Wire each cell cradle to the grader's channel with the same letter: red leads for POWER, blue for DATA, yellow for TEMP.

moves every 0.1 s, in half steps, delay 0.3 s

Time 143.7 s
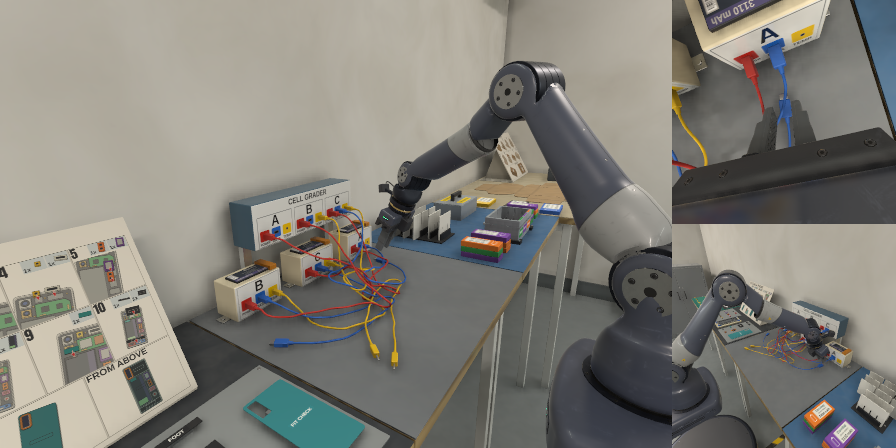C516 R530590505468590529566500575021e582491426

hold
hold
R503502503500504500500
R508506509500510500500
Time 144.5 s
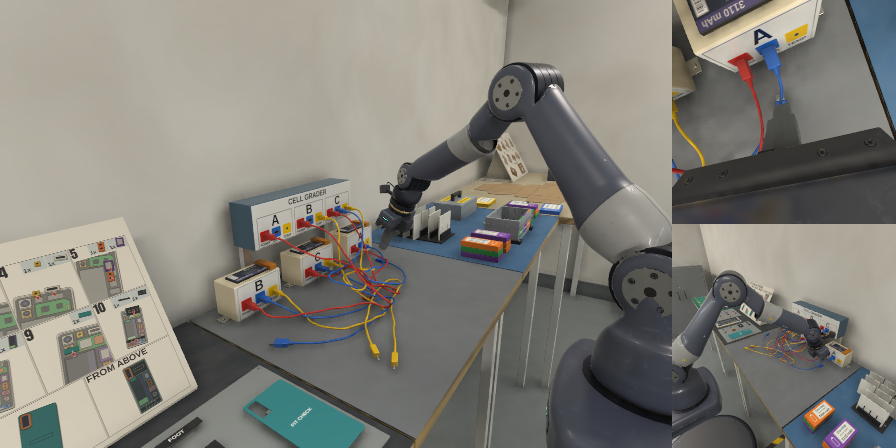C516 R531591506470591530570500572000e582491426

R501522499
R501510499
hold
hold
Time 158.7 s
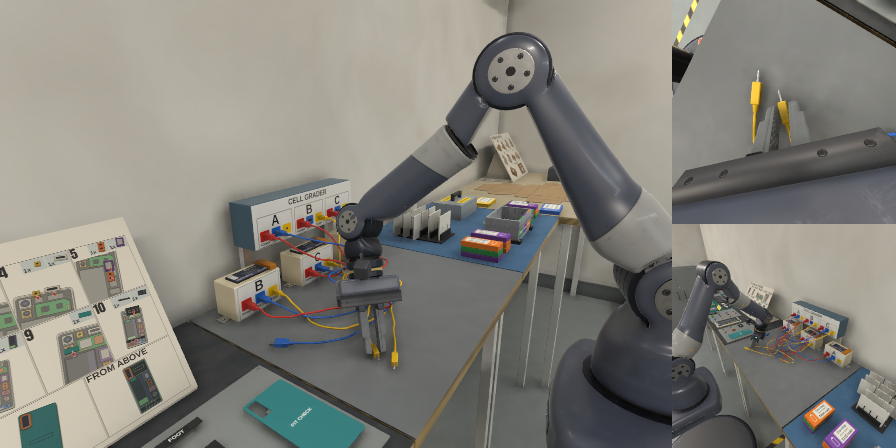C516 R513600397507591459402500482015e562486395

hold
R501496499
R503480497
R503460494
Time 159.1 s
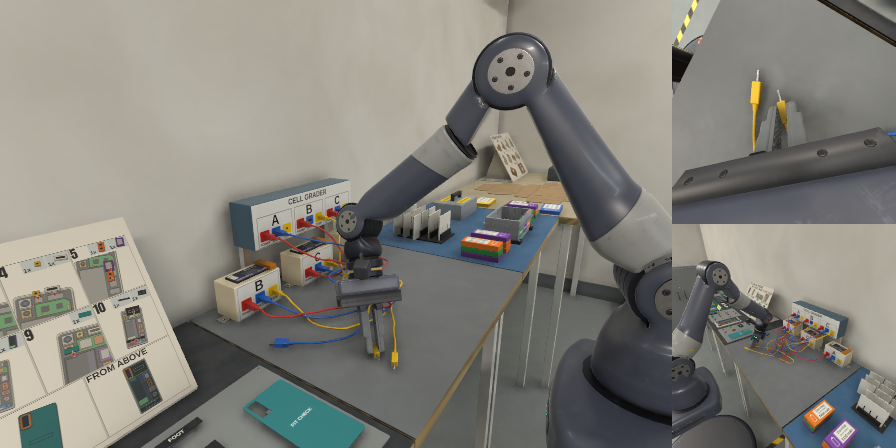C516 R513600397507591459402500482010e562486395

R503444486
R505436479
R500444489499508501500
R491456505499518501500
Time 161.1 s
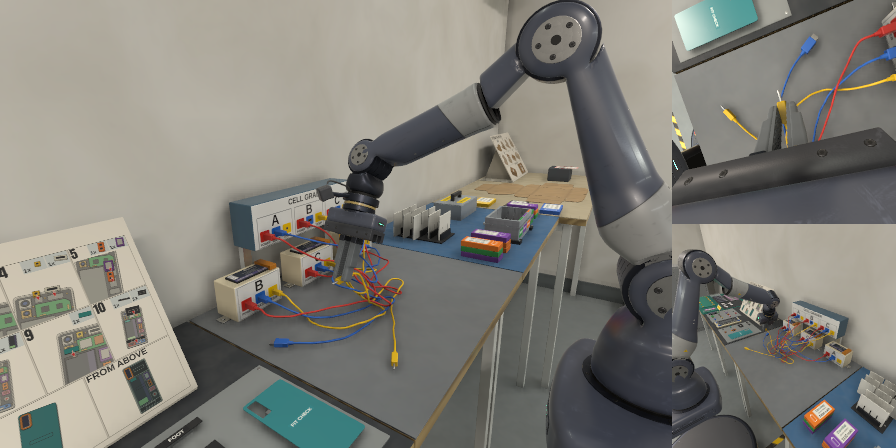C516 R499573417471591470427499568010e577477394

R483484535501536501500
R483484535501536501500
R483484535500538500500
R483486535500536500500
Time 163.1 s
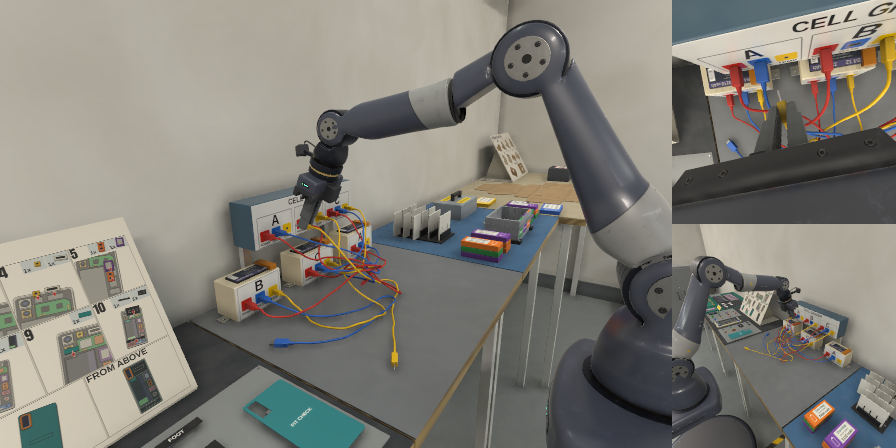C516 R479557456465591523553499585010e570482398

R491518511
hold
hold
hold
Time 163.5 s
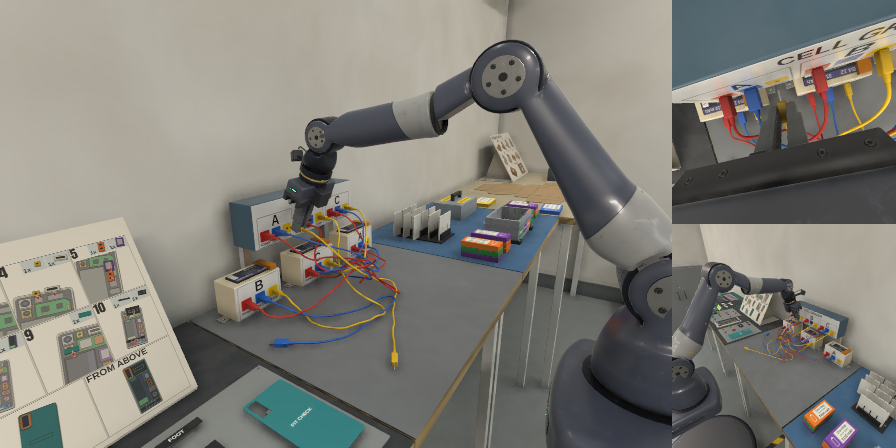C516 R475562462467591526561499579010e564487402

R498498504
R494498508
R491500511
R488498511
R481498515
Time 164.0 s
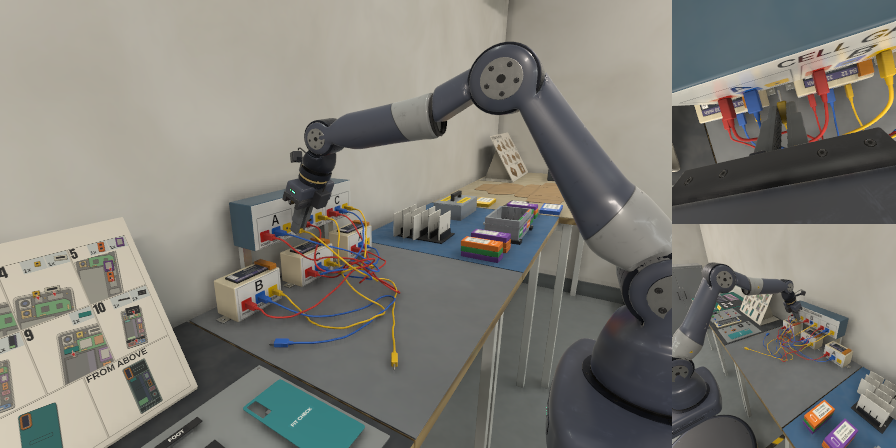C516 R475562462467591526561499579010e563488402

R477496519
R477496519
R475498520503500506500
R480498516
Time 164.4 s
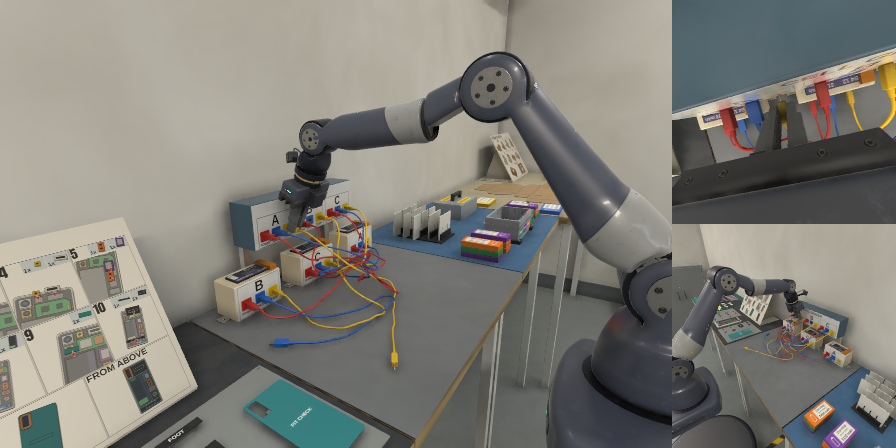C516 R472562465468591526561499579010e560491404

hold
hold
R484498515
R491498508
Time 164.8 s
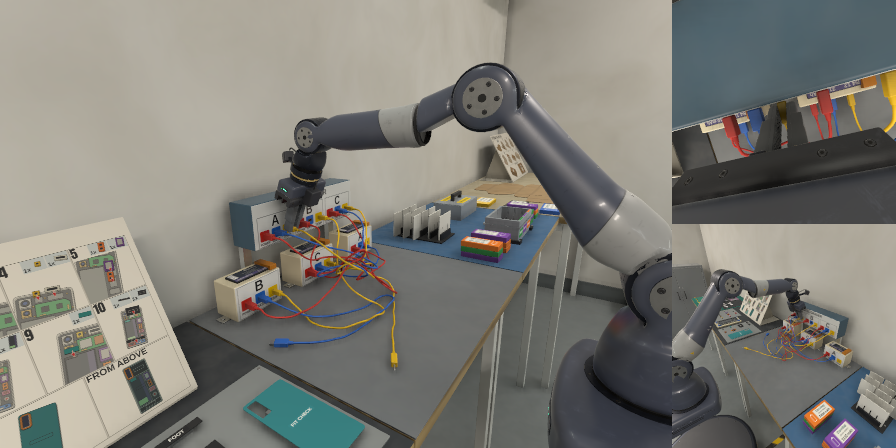C516 R471562465469592524561500579010e558494406

R501498501
R503498500
hold
hold
R503496500501500501511
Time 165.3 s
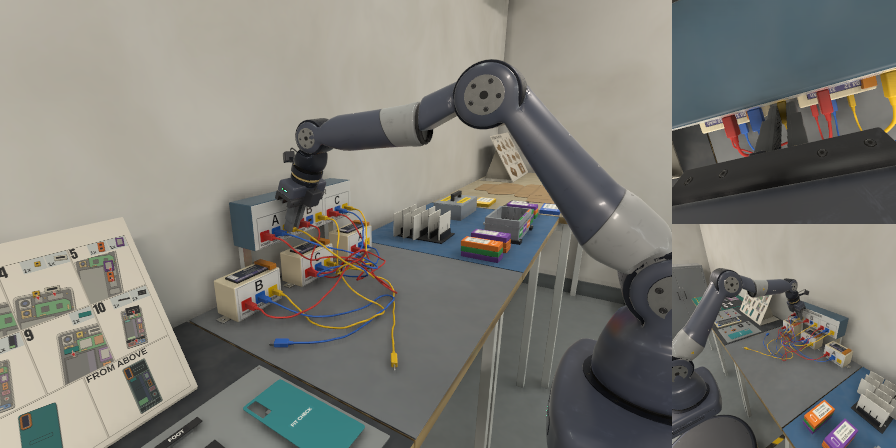C516 R471562465467591525561500579010e559492405

hold
hold
hold
R503496497
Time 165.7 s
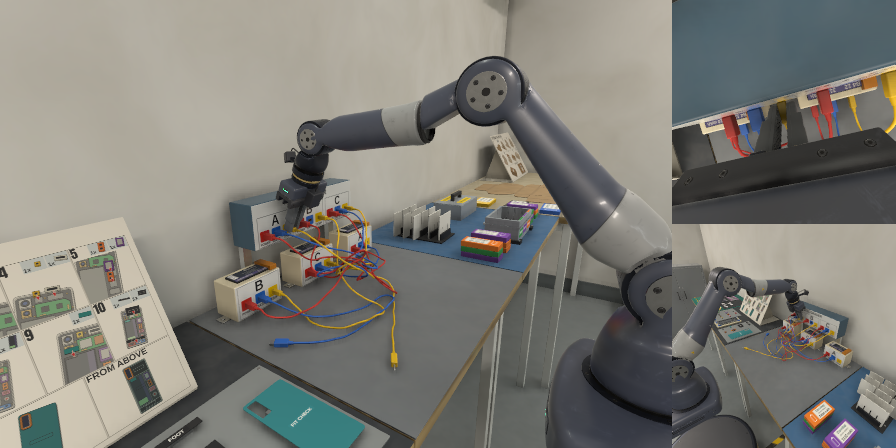C516 R471562465466591526561500579013e560491405

R510484491
R516472479500498500500
R516474461499492499500
R511486444499486499500
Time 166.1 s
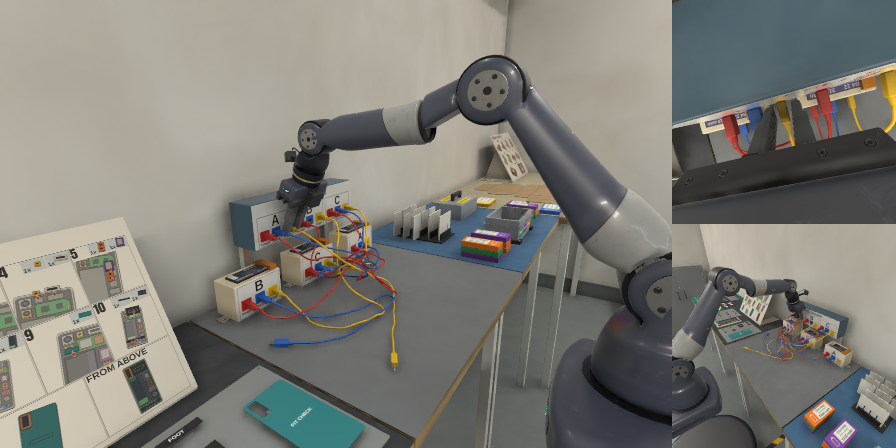C516 R471562465466590526561500579021e560491405

R503502424500480500500
R498510407500476500500
R496516398500474500500
R497518397500474500500
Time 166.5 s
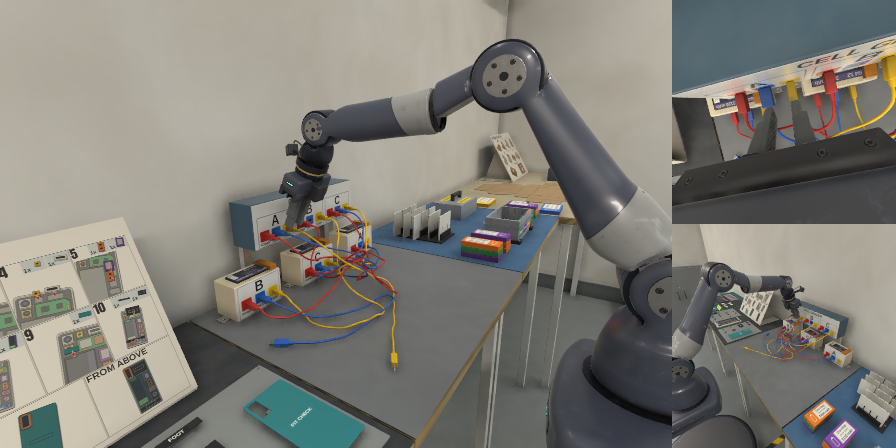C516 R473557457465591524556500583021e564486400

R497520405500476500500
R498522415500478500500
R499526428500480500500
R500532435500482500500
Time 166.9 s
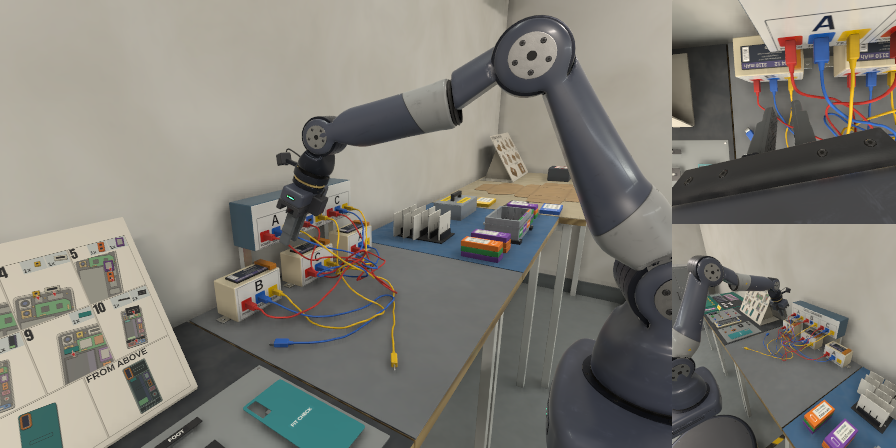C516 R472561436461591517540499592021e568481392

R500538443499484501500
R498544450499484501500
R500552459499490499500
R500556467499496499500
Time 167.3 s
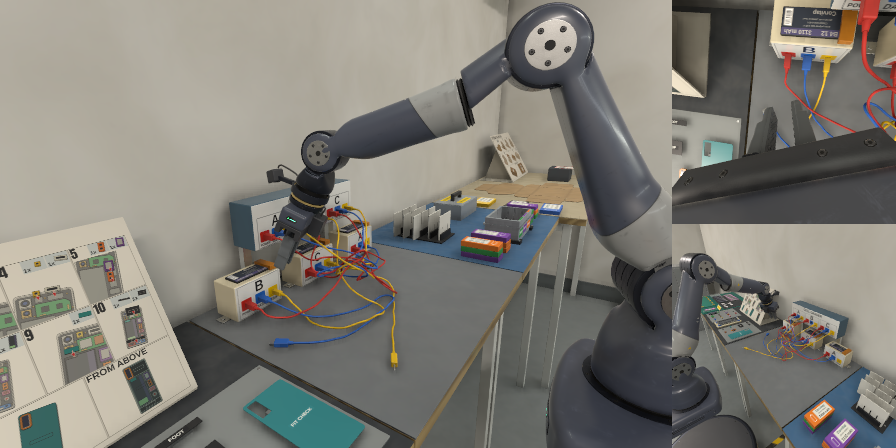C516 R471567419459591512525499597021e568480387

R501564475
R501566483
R502558490
R502542496
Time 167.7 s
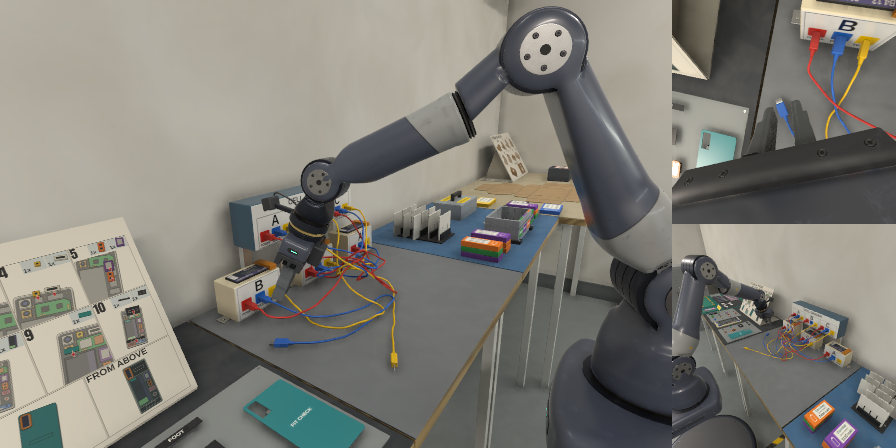C516 R470579410459591508518499598021e564482385

R503522500
R503506500
hold
hold
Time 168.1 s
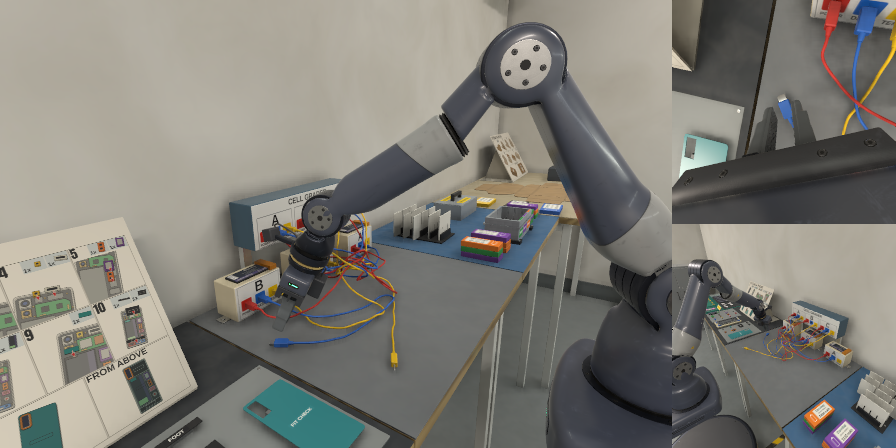C516 R470591407459591508518500598021e559485385

R501512501501490501500
R500526500501480501500
R501534499500484500500
R503532500499492501500
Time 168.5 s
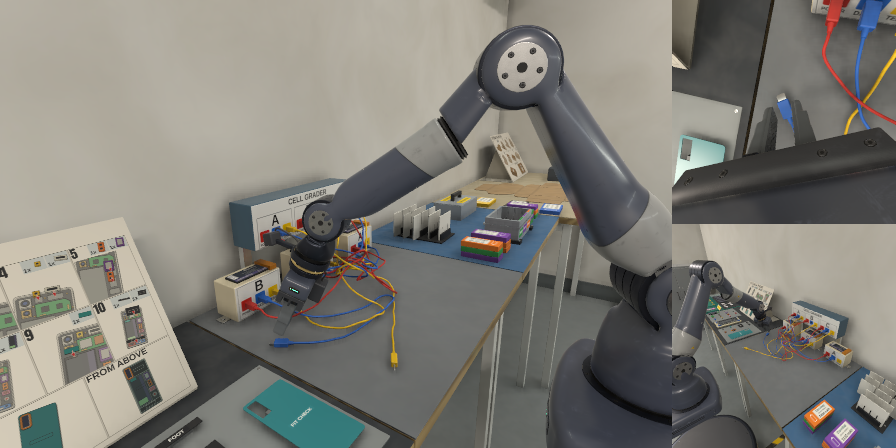C516 R470592407459591507517499599021e558486385

R503520500
hold
R503498500
hold
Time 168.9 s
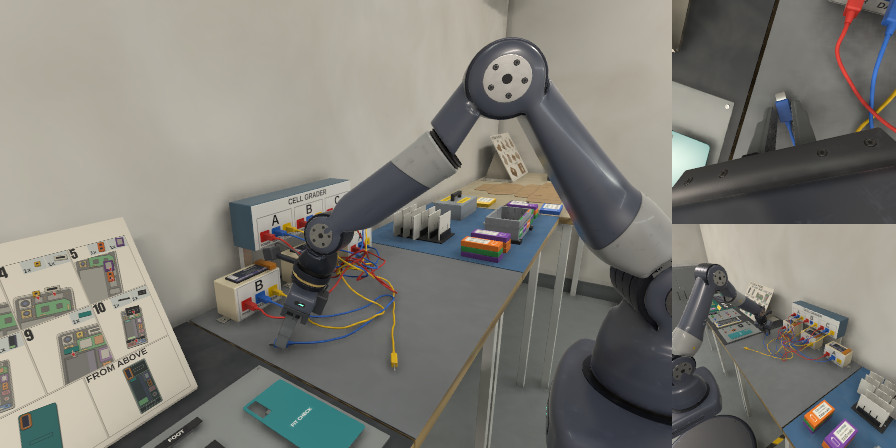C516 R470599407458591503507500600021e555489387

R501498501500500500479
hold
hold
hold
R503496500
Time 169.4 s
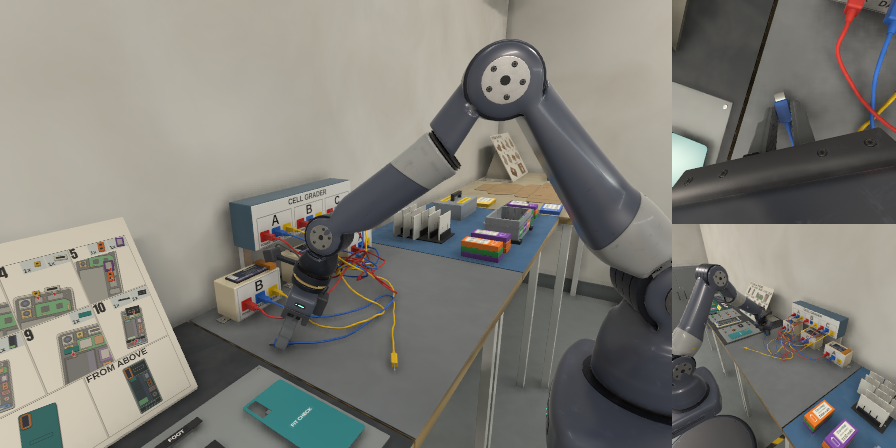C516 R470600407458590503507500600017e555489387

R503478500
R503454500
R503430503500504500500
R504416510500508500500
R505416517500512500500
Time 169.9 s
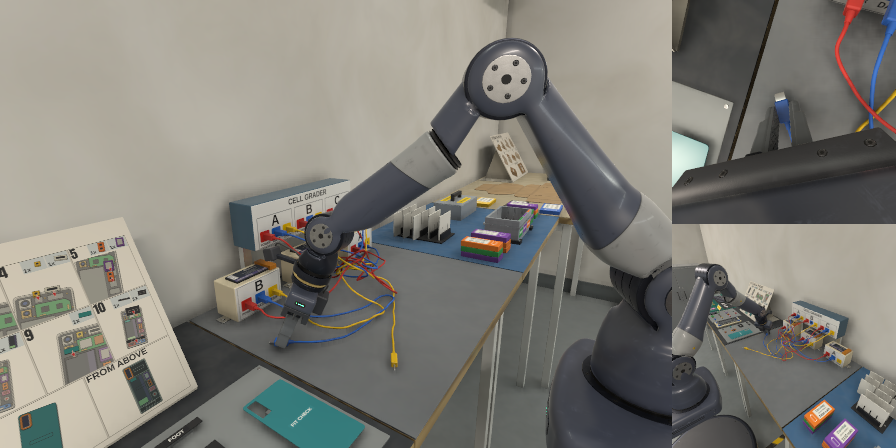C516 R470598407458591503507500600016e556488387

R509420527500516500500
R511428536500516500500
R515436546500516500500
R516446556500518500500
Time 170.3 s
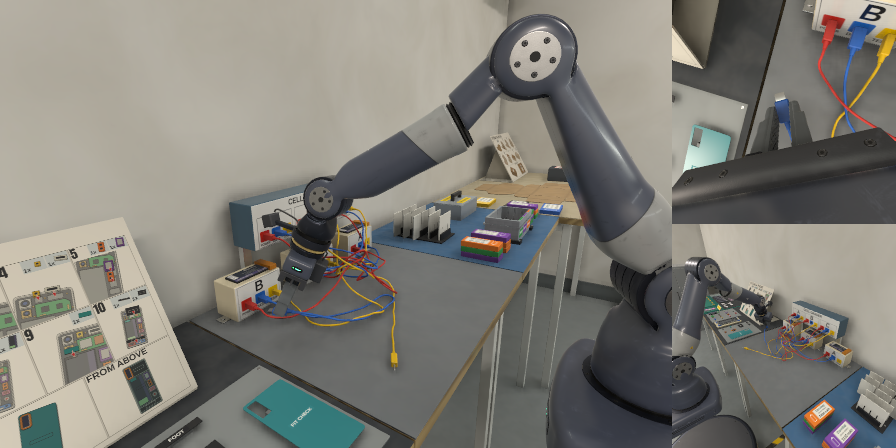C516 R471582409458590505512500599016e563482385

R520454566500518500500
R522464577500518500500
R523472587500520500500
R526478596500520500500
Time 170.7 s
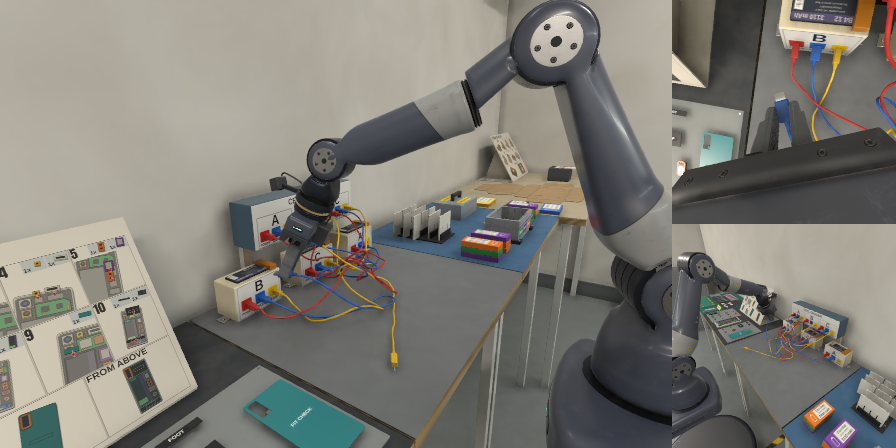C516 R473568419459591511525500597016e570479386

R530480603501522499500
R532482606501522499500
R531484607501524501500
R530484606501524501500
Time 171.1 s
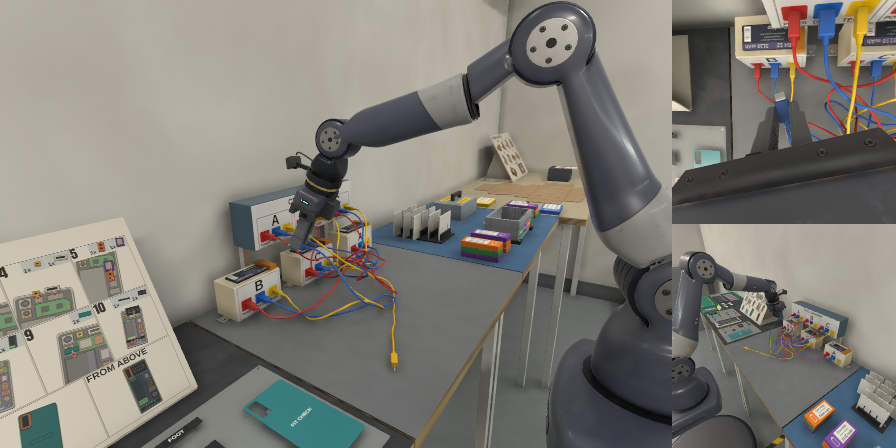C516 R478561437461591516539500592016e572479392

R528484605500522500500
R523492593500516500500
R514504574500508500500
R501518551503504500500
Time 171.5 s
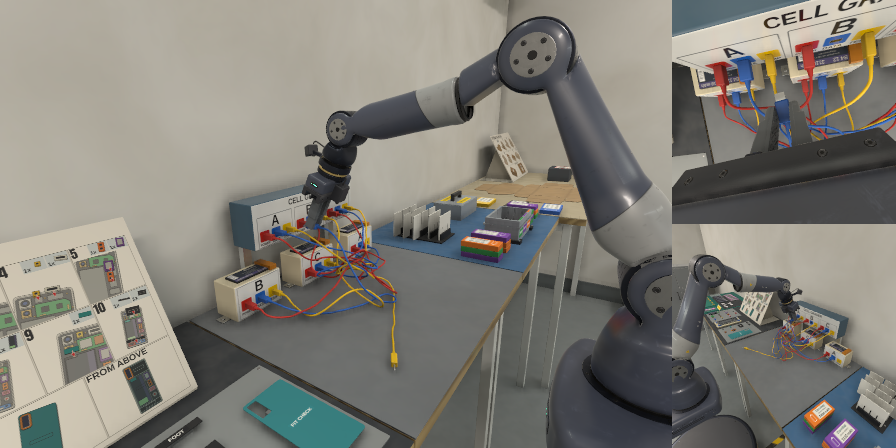C516 R485558461464591523554500584016e572481400

R492528529
R494518511
R500504503
hold
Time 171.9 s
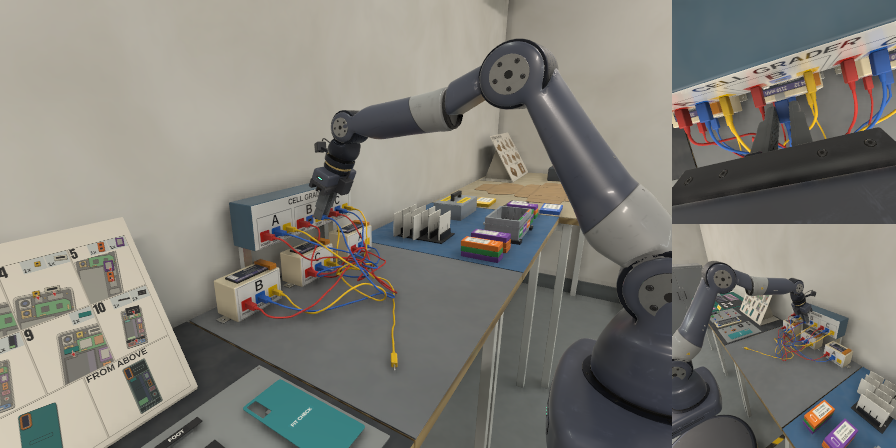C516 R488559478467591526561500579016e570486408

R501498499
hold
hold
R501498499
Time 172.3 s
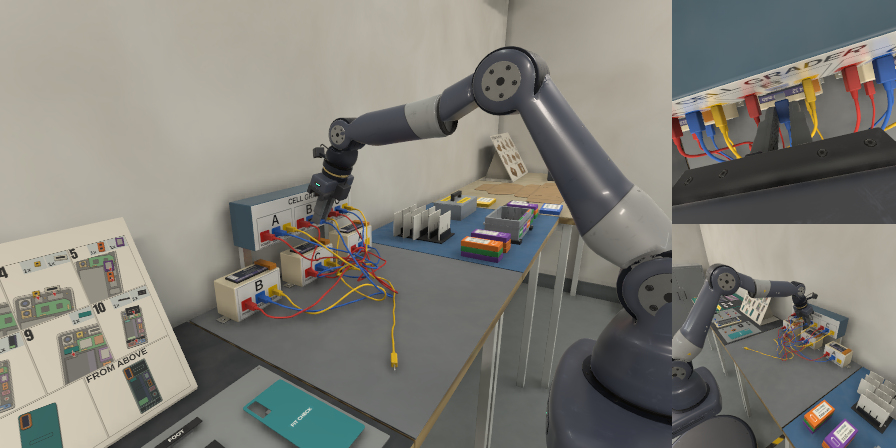C516 R487562479467590527561499579016e568488409

hold
R501498499
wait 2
R497498503499500501500
R494498505
R493498510
R490498509
R485498511500500500500
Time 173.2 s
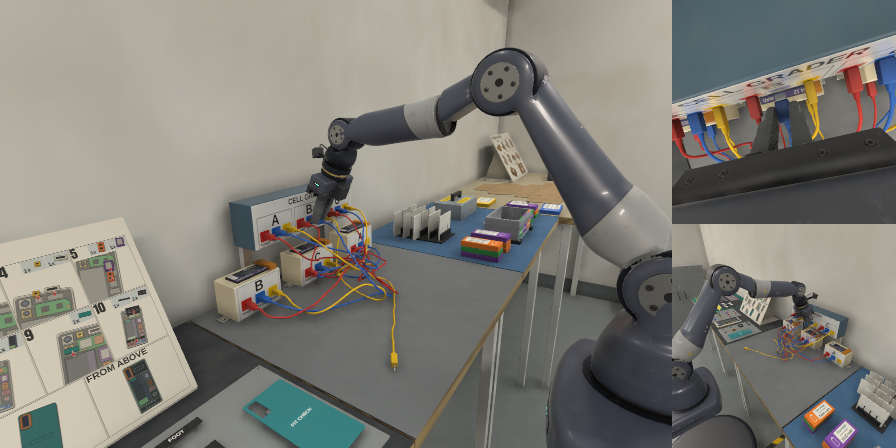C516 R486562480466590526561500579016e568488410

R481498515
R477498519
R477498519
R478498517
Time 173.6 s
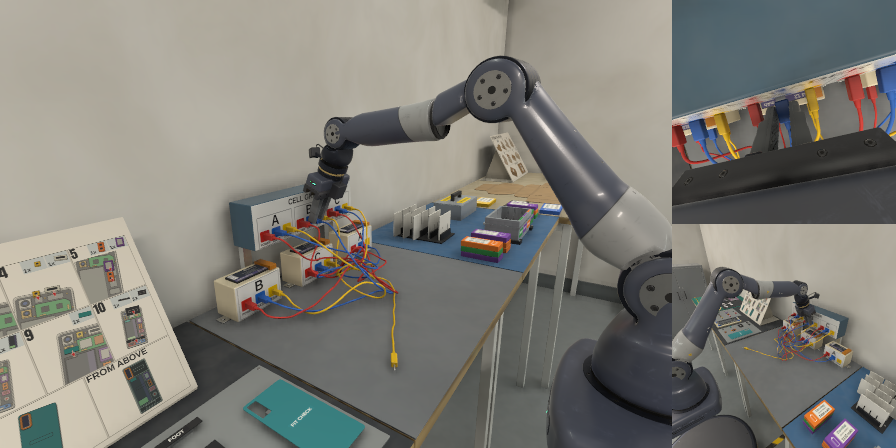C516 R484561481468591525561500579016e566490412

hold
hold
R481500515
R490500509
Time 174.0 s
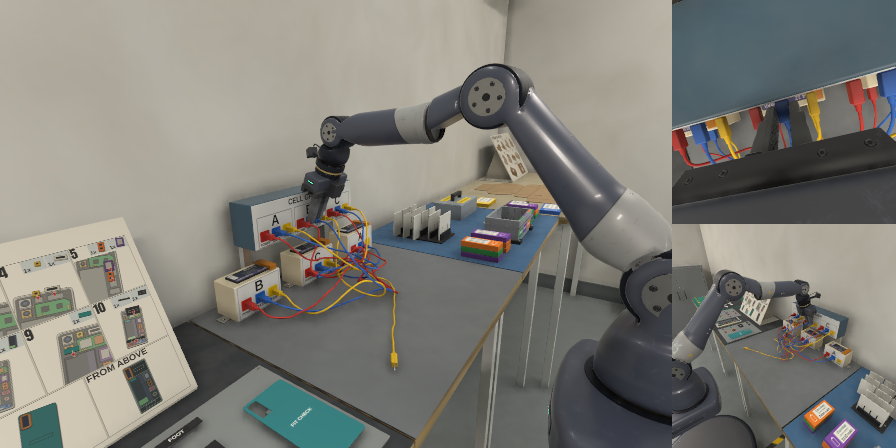C516 R484561482469592523561500579016e564493413

R499500501
R500500500
R500498500
hold
hold
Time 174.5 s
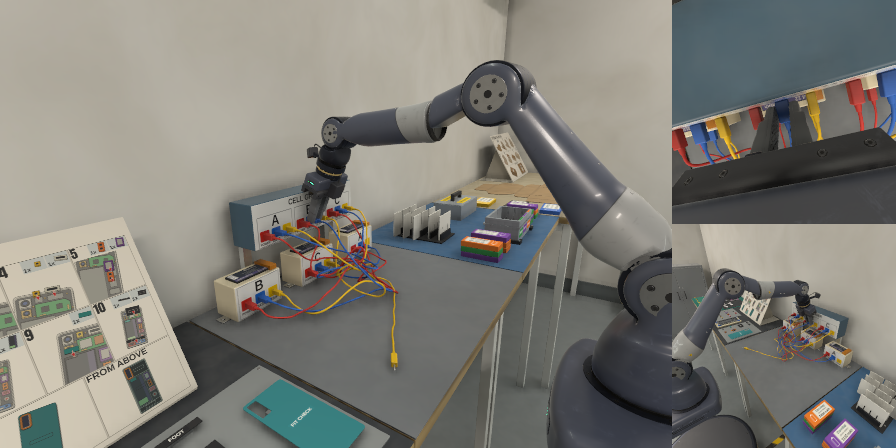C516 R484562482468591525561500579016e565491412

R500498500501500501510
R500498500500500500506
R500498500500500500500
hold
R509490495
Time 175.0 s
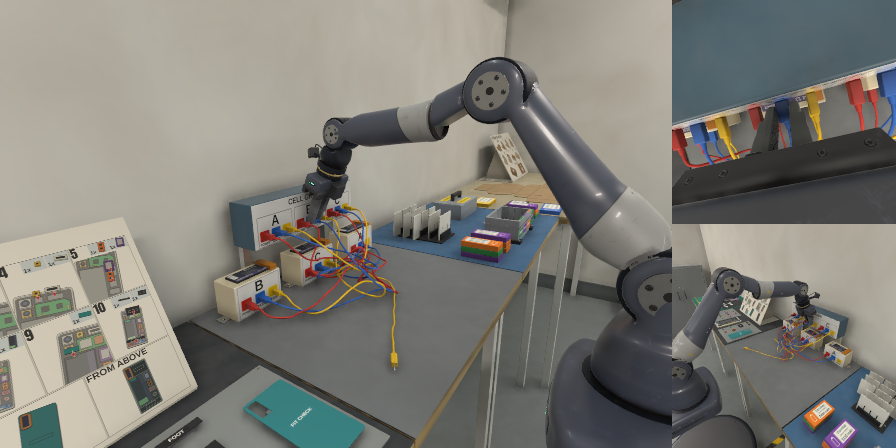C516 R484561482467591526561500579018e566491412

R518476487
R522472477500492500500
R521480467500476500500
R520494460500466500500
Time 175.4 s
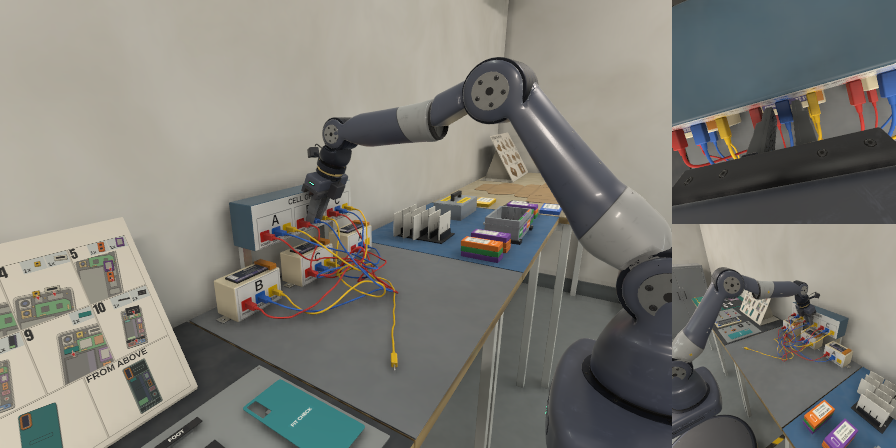C516 R484561481467591526561500579022e566490411

R519506455500462500500
R516510455500462500500
R516512458500462500500
R516512458500462500500
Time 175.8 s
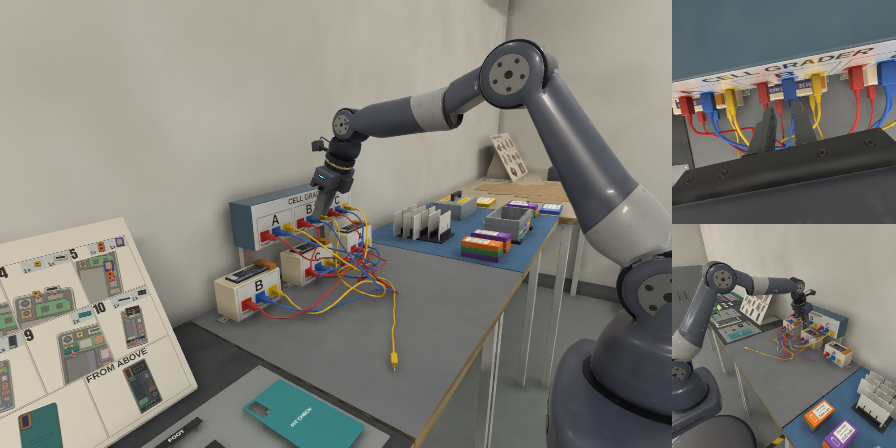C516 R488557475463591521548500588022e571485408

R517512457500462500500
R518514454500460500500
R517512457500462500500
R517512457500462500500
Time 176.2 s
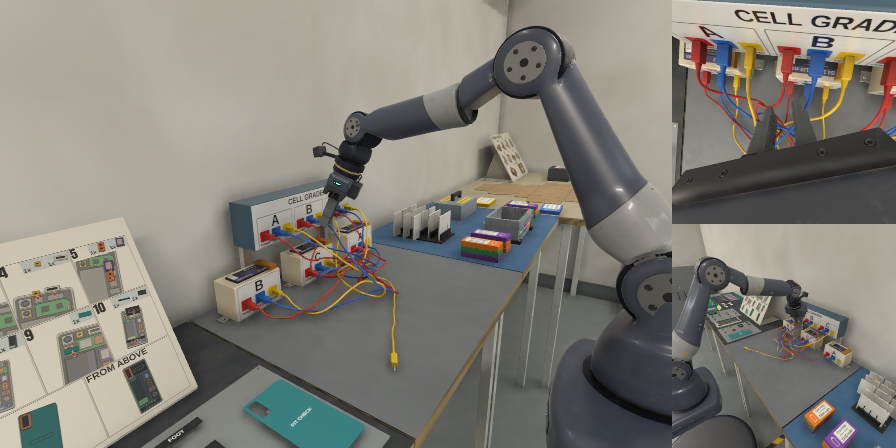C516 R491560465459591510522499598022e575482405

R517512457500462500500
R517512457500462500500
R517512457499462501500
R519514458499462499500
